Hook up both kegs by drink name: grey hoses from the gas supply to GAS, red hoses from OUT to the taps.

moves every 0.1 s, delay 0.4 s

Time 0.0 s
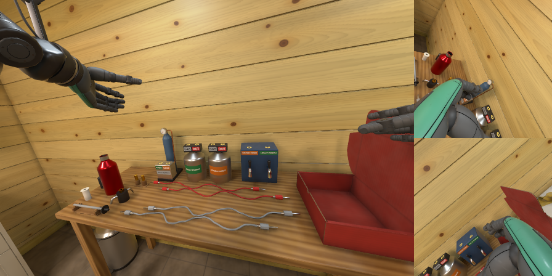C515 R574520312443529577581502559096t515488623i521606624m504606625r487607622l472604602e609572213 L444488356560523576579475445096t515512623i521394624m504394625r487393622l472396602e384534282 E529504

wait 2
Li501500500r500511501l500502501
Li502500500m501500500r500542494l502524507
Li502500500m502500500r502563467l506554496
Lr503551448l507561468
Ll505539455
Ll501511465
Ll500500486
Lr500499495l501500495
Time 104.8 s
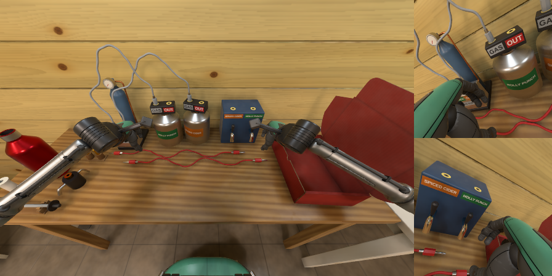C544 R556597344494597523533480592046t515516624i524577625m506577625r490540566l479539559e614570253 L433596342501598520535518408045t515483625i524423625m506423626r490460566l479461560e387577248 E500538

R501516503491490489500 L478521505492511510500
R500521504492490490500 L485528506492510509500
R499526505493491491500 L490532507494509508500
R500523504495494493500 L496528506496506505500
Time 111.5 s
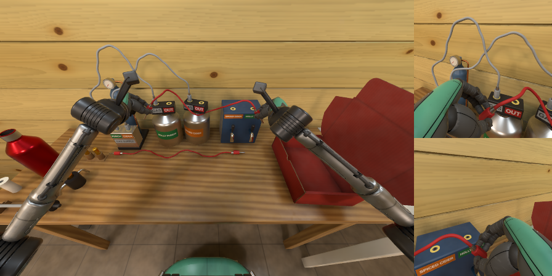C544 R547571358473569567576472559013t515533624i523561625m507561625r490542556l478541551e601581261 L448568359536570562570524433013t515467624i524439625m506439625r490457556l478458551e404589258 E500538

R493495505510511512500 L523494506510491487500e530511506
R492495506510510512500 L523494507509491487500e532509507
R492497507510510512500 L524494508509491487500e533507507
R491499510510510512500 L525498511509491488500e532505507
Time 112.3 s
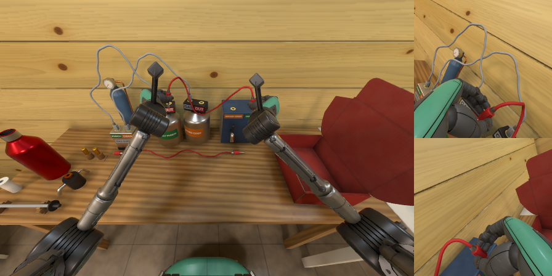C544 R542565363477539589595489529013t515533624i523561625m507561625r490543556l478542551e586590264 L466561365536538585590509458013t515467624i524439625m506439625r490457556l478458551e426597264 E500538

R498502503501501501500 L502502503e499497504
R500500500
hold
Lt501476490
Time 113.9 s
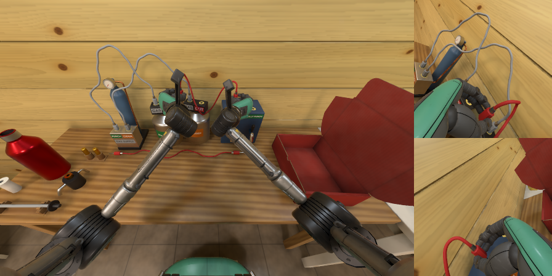C544 R529569381484520597599501516013t516534624i523561625m507561625r490543556l478542551e567590274 L475563372532524592595500467013t514467624i524439625m506439625r490457556l478458551e433595269 E500538

R501503500498499498500
R501505500 Lt503476491i498512496
R500505500500500499500
R500506499
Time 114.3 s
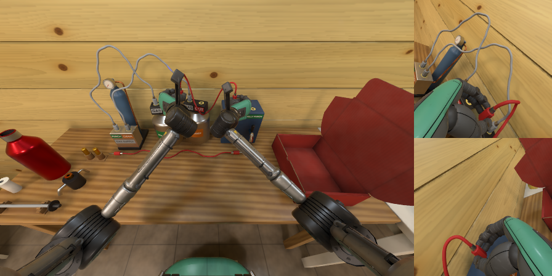C544 R528571382484520597599501516013t516534624i523562625m507561625r490543556l478542551e566590274 L475563372532524592594500467013t514467624i524439625m506439625r490457556l478458551e432595269 E500538

R500505499
R500503500
R500501500
hold
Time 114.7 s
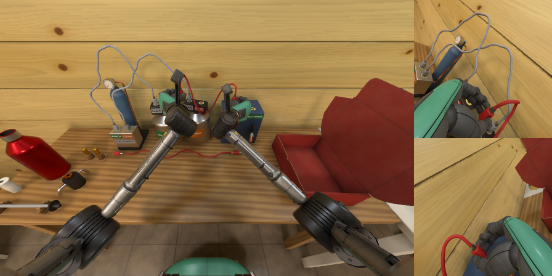C544 R528573382484521596599499517013t516534624i523562625m507561625r490543556l478542551e567590274 L475563372532524592594500467013t515467624i524439625m506439625r490457556l478458551e432595269 E500538

hold
R500504500t504529487i498484494m499486493
R500509500t504530486i498483493m499485492
R500512500t504531486i497482493m498484493
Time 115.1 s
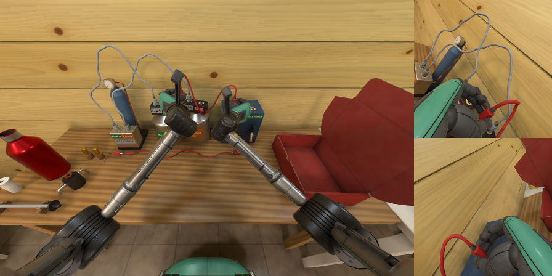C544 R529574382484521596599499517013t516534624i523562625m507561625r490543556l478542551e567591273 L475563372532524592594500467013t515467624i524439625m506439625r490457556l478458551e432595269 E500538

R499513500m498484493
R499510500
hold
R499506501
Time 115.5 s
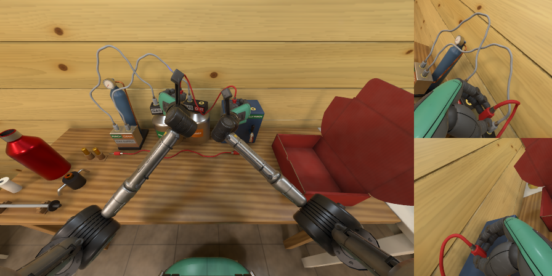C544 R529576382484521596599499517012t517534624i525561625m507560624r490543556l478542551e567591273 L475563372532524592594500467013t515467624i524439625m506439625r490457556l478458551e433595269 E500538

hold
Rt501524490i498486495m500489495
R499502500t500508498i499495499m500496499
R499499500t500499500i500501500m500501500
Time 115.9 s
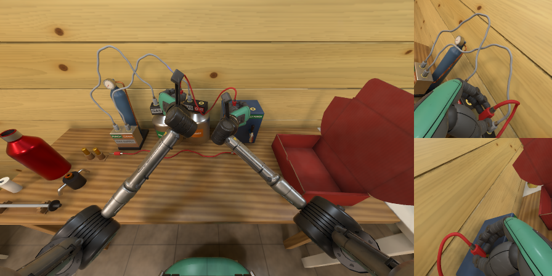C544 R529578382484520597599499517012t518534624i524562625m506560624r490543556l478542551e567592272 L475563372532524592594500467013t515467624i524439625m506439625r490457556l478458551e432595270 E500538

R499498500t500499500m499501500
R499497500499500500500t500499500i500502500m499502500
R499491501495500499500t500498500i500502500m500502500
R499486502490500498500t500496500i500503500m500503500e497491512
R499486503488500498500m500503499
R499489502488500498500t500498500i500501500
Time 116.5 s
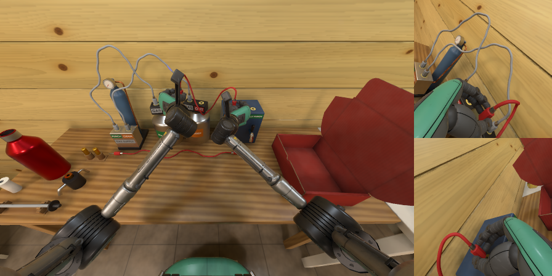C544 R529577381484522596599499517016t518532624i524564626m506562625r490543556l478542551e567591272 L475563372532524592595500467013t515467624i524439625m506439625r490457556l478458551e432595269 E500538

Rt500499500m500501500r500499501l500499501
R500498500497500500500t499499500r500499502l500500503
Rt498499500r500500505l500499504
Rr500499504l501498506
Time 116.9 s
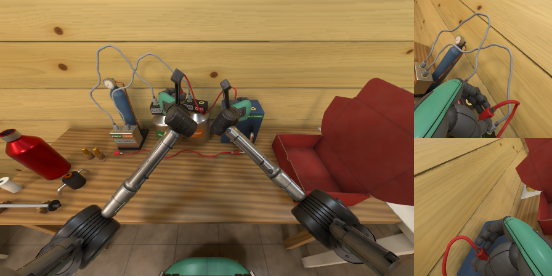C544 R528573382485535592599499517023t517528624i524567626m506565624r490543556l478542551e565588277 L475563372532524592594500467013t515467624i524439625m506439625r490457556l478458551e433595269 E500538

Rr500499507
Rl501500502
Rt499505500i500494500m501496501r500499504l501499502
hold
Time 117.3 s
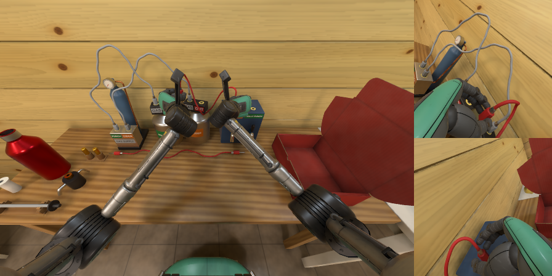C544 R528572382485539591599499517024t517528624i524567626m506566625r490542558l478541554e564587277 L475563372532524592594500467013t515467624i524439625m506439625r490457556l478458551e433595269 E500538

Ri500493499m500495500r500500501
Rt500504500i500493499m500501499l500500501
R500500500t500504500
Rt500504500i499496500
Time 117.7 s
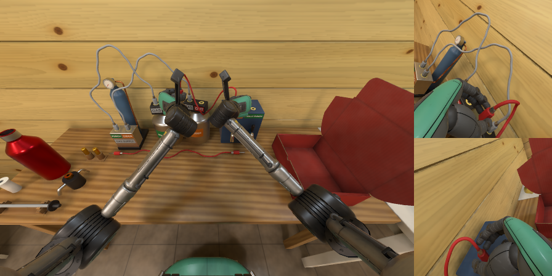C544 R528572382485539591599499517020t515530624i524564626m506565626r490540565l479539559e564587277 L475563372532524592594500467013t515467624i524439625m506439625r490457556l478458551e433595269 E500538

Rt500502499i499499500m500498500
Rt501507498i499496499m500495499r500500498l500500498
Rt501511496i499494497m499492498r500500497l501500497
R500500500t501512496i499493497
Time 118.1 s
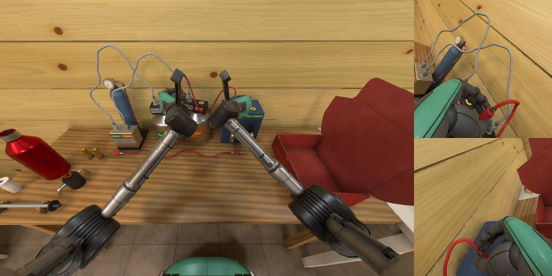C544 R528572382485539591599499517013t515534625i525558625m506565625r490540566l479539560e564587277 L475563372532524592594500467013t515467624i524439625m506439625r490457556l478458551e433595269 E500538

Rt500510497r500500497l501501497
Rr500500497
Rl501501498
Rr500500497l500500498
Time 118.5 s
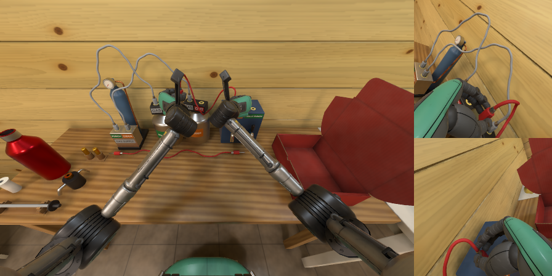C544 R529572382485539591599499517008t516537624i524557625m506562625r490540564l478539558e564587277 L475563372532524592594500467013t515467624i524439625m506439625r490457556l478458551e433595269 E500538

R500503500
R500507500r500501497l500500498
R500512500t500510496i498494498m500495498l500501498
R500517500t500512496i498493498m500494498r500501498
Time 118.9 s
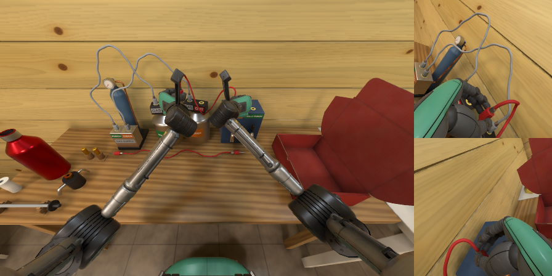C544 R529572382485539591599499517007t516537624i524557625m506561625r490540560l479540554e564587277 L475563372532524592594500467013t515467624i524439625m506439625r490457556l478458551e433595269 E500538

R500520501t498514495i498492497m500494498r500501498l500501499
R501522502t496514495i498490497m500493498l500501499
R501522502r499501499
R500519502r499502499
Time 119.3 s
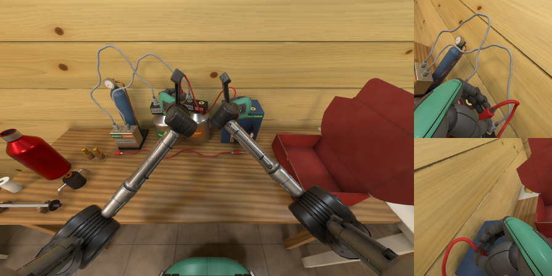C544 R528574382485538591599499517007t521538623i524558625m506561624r490541557l478541552e565588277 L475563372532524592594500467013t515467624i524439625m506439625r490457556l478458551e433595270 E500538

R500519503
hold
hold
hold
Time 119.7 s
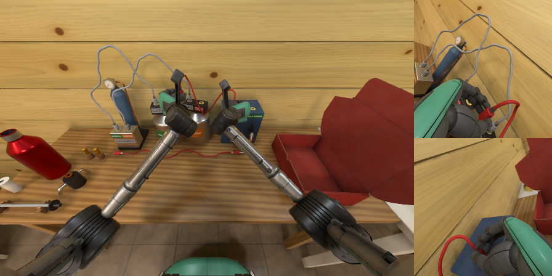C544 R529577382484537592599499517007t524538623i525558626m506560625r490542556l478542551e565590276 L475563372532524592594500467013t515467624i524439625m506439625r490457556l478458551e433595270 E500538

R500507503t496507498i498495498m500497499e502498502
R500498503t499500500i500499500m500499500
R500496503t500499500i500501500m500501500
R500496501t500499500i500502500m500502500
R501495494t501498500i500503500m500503500
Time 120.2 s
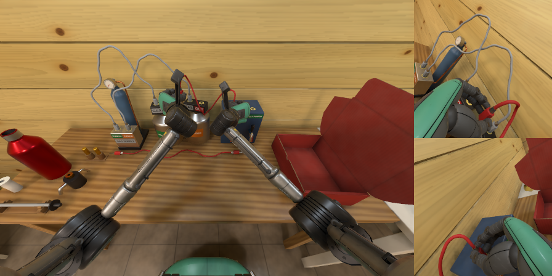C544 R529578382485536592599499517007t525538623i526559626m506561625r490543556l478542551e565589276 L475563372532524592594500467013t515467624i524439625m506439625r490457556l478458551e433595270 E500538

R503492486t501498500i500503500m500503500
R506488474t497491500i500510499m500508500r500498504l501498502
R509484463498499500500t493485501i499514499m500513500r500499503l501497503e517506487 L501500500500499500500
R512480457496497499500t492484500i499514499m500513500r500498507l500499504e521504487 L505501501500498500500e503497504
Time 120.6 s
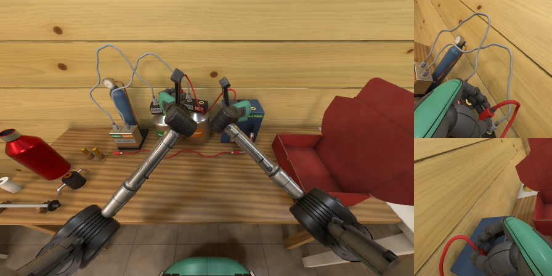C544 R529576381485539591599499517011t525536624i525560626m506563625r490543556l478542551e565589275 L475563372532524592594500467013t515467624i524439625m506439625r490457556l478458551e433595269 E500538

R515478456493496499500t494489500i499508500m500507500r500500504l500499503e521503488 L511502502500496500500e506494509
R516479459492495499500t496494500i499503500r500500504e519501490 L517504503500494500500e511492513
R515480463492495498500r500500502l501500502e516499493 L520504504500493500500e519492514
R512486472493496499500r500500502l501500502e511499496 L517504504500493500500
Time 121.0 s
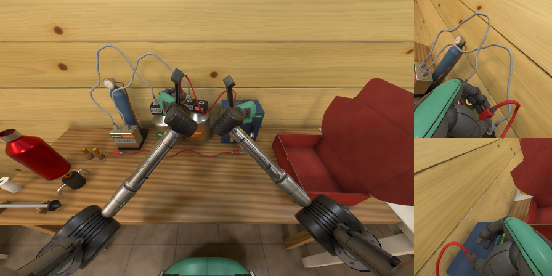C544 R531571369484541590598499518033t521525624i525572625m506573625r490542559l479539553e572591270 L475563372531524592595500468013t515467624i524439625m506439625r490457556l478458551e433594270 E500538

R508491482495498499500r500500502e507499498 L512503503500495500500
R503495491l500500502 L506502501t504476491
Rr500499501 L502500500
Rr500499501l500500502
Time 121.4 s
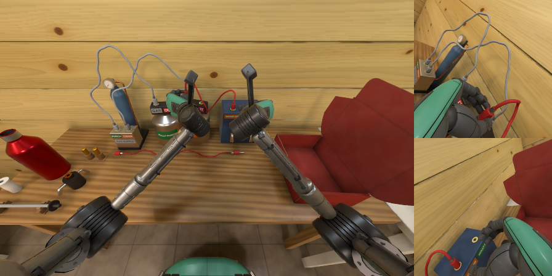C544 R537563352478550584597500525046t516517624i524577625m506578625r490541564l478539557e579592267 L482565374523524594597500476013t515467624i524439625m506439625r490457556l478458551e440591275 E500538

hold
R501500500 L500500501
L504500505
L508500510
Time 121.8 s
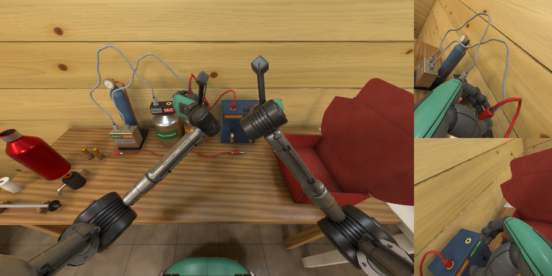C544 R539561349478553582596500526046t515516624i524577625m506578625r490541565l478539559e579591267 L484565374520523595598500480013t515467624i524439625m506439625r490457556l478458551e442591275 E500538

L514500517
L518501522
L518502521499500501500
L515504517
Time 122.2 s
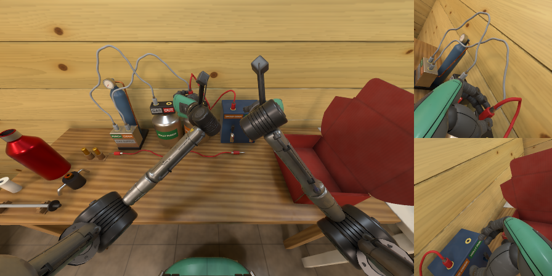C544 R539561349478553582597500526046t515516624i524577625m506578625r490540566l478539560e579591267 L484565375520524595598500479013t515467624i524439625m506439625r490457556l478458551e442591276 E500538

L509506510
L503506504
L501505501
hold
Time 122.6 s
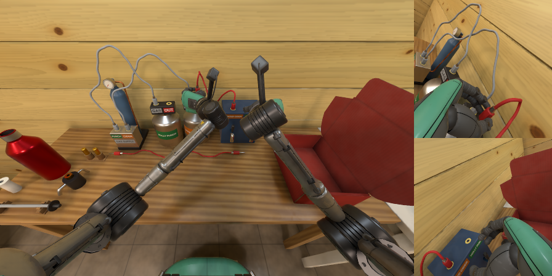C544 R539561349478553582597500526046t515516624i524577625m506578625r490540566l478539560e579591267 L491566384519524595598501480013t515467624i524439625m506439625r490457556l478458551e451585281 E500538

Lt502476490i498513495
hold
hold
L500501500500500501500
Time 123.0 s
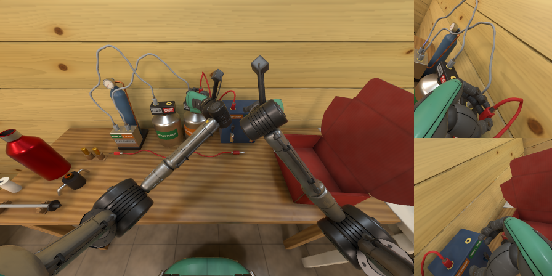C544 R539561349478553582597500526046t515516624i524577625m506578625r490540566l478539560e579591267 L493568386519524595598501480013t516467624i524439625m506439625r490457556l478458551e452585281 E500538

L500502500501500502500
L500504500
L500505500
L500505500
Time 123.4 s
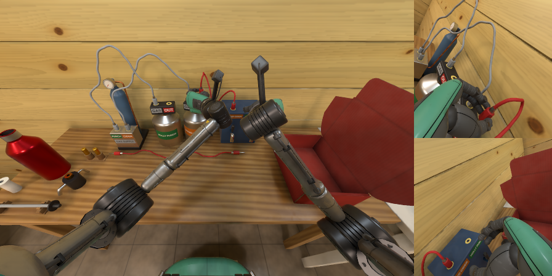C544 R539561349478553582597500526046t515516624i524577625m506578625r490540566l478539560e579591267 L493569386520524595598501480013t515467624i524439625m506439625r490457556l478458551e452585281 E500538

L500505500
hold
L500501500
hold
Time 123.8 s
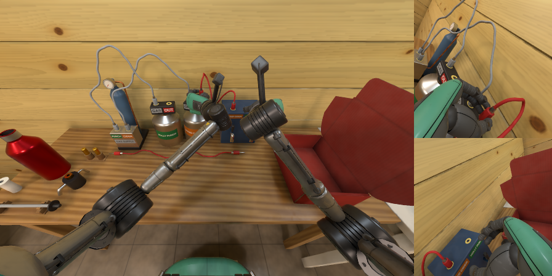C544 R539561349478553582597500526046t515516624i524577625m506578625r490540566l478539560e579591267 L493570386519524595598503480013t515467624i524439625m506439625r490457556l478458551e452586281 E500538

hold
L500504500t503471487i498516494m499514493e498499501
L500509500t503469486m499515493e498501500
L500511500e499502499
L500513500m500515493
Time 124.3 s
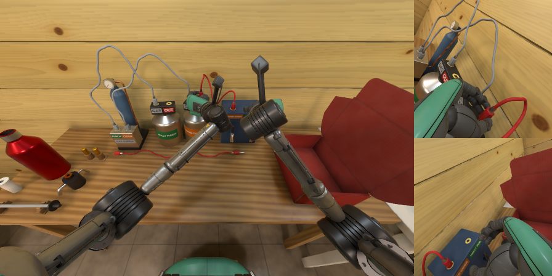C544 R539561349478553582597500526046t515516624i524577625m506578625r490540566l478539560e579591267 L493572386519524595598503480013t515467624i524439625m506439625r490457556l478458551e452586280 E500538

L500512501
hold
Li496517493
hold
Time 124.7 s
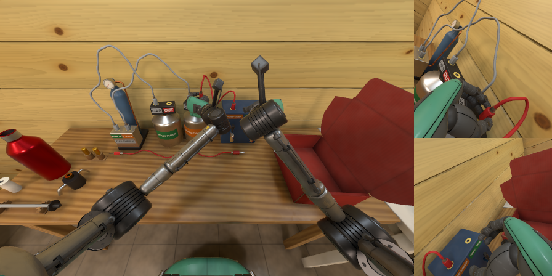C544 R539561349478553582597500526046t515516624i524577625m506578625r490540566l478539560e579591267 L493574386519523595598503480012t516466624i525439625m505439625r490457556l478458551e451586280 E500538

Lt500472488i496515494m500513494
L500503501t500487496i498507498m500506498
L499501500t500501500i501500500m499500500
L499500500i501499500m499499500
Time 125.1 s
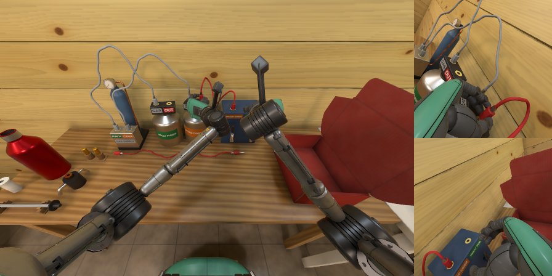C544 R539561349478553582597500526046t515516624i524577625m506578625r490540566l478539560e579591267 L493575386519523595598503479012t517466624i525439625m506439625r490457556l478458551e451587280 E500538

L500499500t500501500i500498500m500498500
L500494501496500500500t500501500i500498500m500498500
L501489502492500501500t500503500i500496500m500496500e502490509
L501487502489500502500e500484514
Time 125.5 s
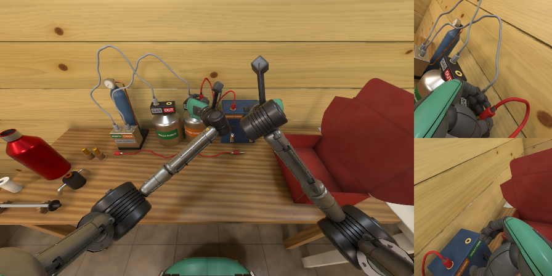C544 R539561349478553582597500526046t515516624i524577625m506578625r490540566l478539560e579591267 L493575386519524595598503479014t517468624i525438626m506439625r490457556l478458551e451587280 E500538

L501489502488500503500t500503500i499498500m500498500r500501502l500501501e501484514
L501493502491501502500t499501500r500502504l500502503
Lt499501500i498500500r500503505l501502506
Lm501500500r500501506l500501504
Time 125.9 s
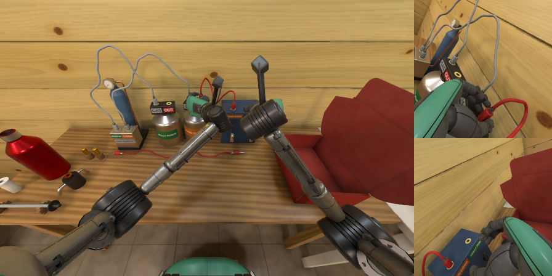C544 R539561349478553582597500526046t515516624i524577625m506578625r490540566l478539560e579591267 L493573386519531593598502479021t517471624i526435626m506435625r490457556l478458551e451583283 E500538

hold
Lt499499500i500502500r500500505l500501504
Lt499495500i500506500m500504500
hold
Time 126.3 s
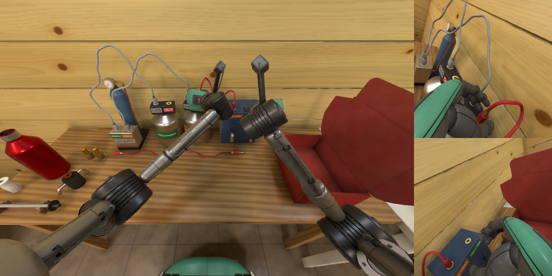C544 R539561349478553582597500526046t515516624i524577625m506578625r490540566l478539560e579591267 L493571387518541589598502479024t516472624i524433626m506434625r490460560l479460555e452580285 E500538

Lt500496500i500506500m500505500
Lt500496500i500506500m500499500
Lt500501500i500506500
Li500507500
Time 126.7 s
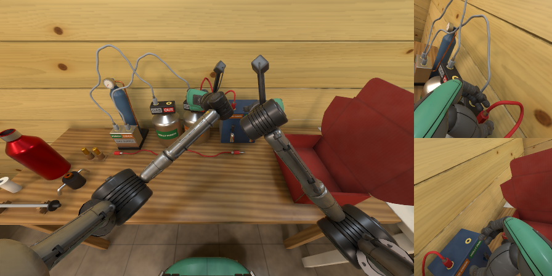C544 R539561349478553582597500526046t515516624i524577625m506578625r490540566l478539560e579591267 L493570387518541589598502479021t515471624i524435626m506435625r490460566l478461559e452580285 E500538

Lt500498499i500502499m500501499
Lt501492498i499503498m500504499r500500499l501500499
Lt501490498i499503498m500504499r500500497l501500497
hold
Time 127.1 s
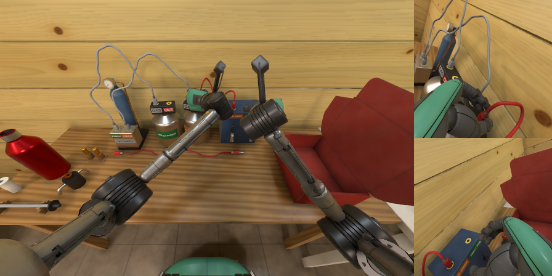C544 R539561349478553582597500526046t515516624i524577625m506578625r490540566l478539560e579591267 L493570387518541589598502479014t515468625i524443626m506435625r490460566l478461560e452581285 E500538

Lt501490497i499505498m500504498r500500497l501500497
Lt501489497i498506498m499505499r500500497l501499497
Lt501488496m499506498r500500497
L499500499i498507498r500500497l500500498
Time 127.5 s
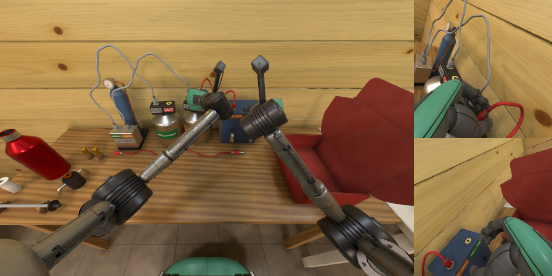C544 R539561349478553582597500526046t515516624i524577625m506578625r490540566l478539560e579591267 L493571387519541589598502479011t515466624i524444625m507437625r490460565l479461559e452580285 E500538

L499504500t501488496r500500497l500500498
L500508500t500487496i499507497m500506498l500500498
L500513500t500485496i499508497m500507498r500499497l500499498
L500518500t500484494i498509496m500508497
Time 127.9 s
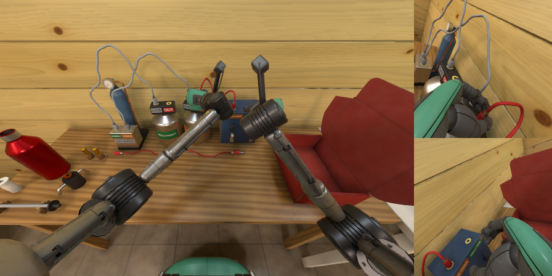C544 R539561349478553582597500526046t515516624i524577625m506578625r490540566l478539560e579591267 L493570387519541589598502479010t516465624i523444626m506437625r490460561l479460555e452580285 E500538

L499521501l500499499
L499524501498499500500t497484494r499499499l500499499
L499526501i497511496
L499528502
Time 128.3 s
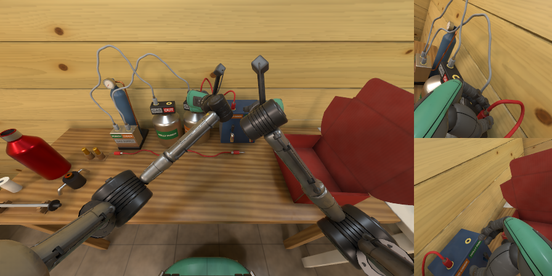C544 R539561349478553582597500526046t515516624i524577625m506578625r490540566l478539560e579591268 L493572387519539590598502479010t520465624i525443626m506437625r491459557l479460552e452582285 E500538

L499528502r500498499
hold
hold
hold
